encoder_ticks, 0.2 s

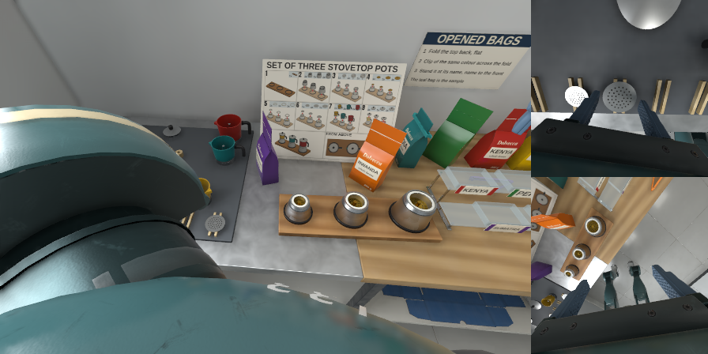R joints 121 17 -99 77 -62 97 -121, 478 -54 376, 0 0 -100, 0 -100 0, 110. L joints 49 128 -108 118 -88 33 13, 75 550 39, 2 0 -100, 48 -88 0, 68. Torso joints 390. Base. Head 45 47. Camera 86 57 538, 48 48 -73, 71 -71 0
3421,2241,924,2922,1347,3155,676,110,2604,3501,822,3389,1044,2424,2202,68,390,0,0,2048,2560,2582

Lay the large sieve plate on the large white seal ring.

3421,2241,924,2923,1347,3155,676,110,2603,3483,808,3380,1029,2407,2216,68,390,0,0,2048,2560,2582
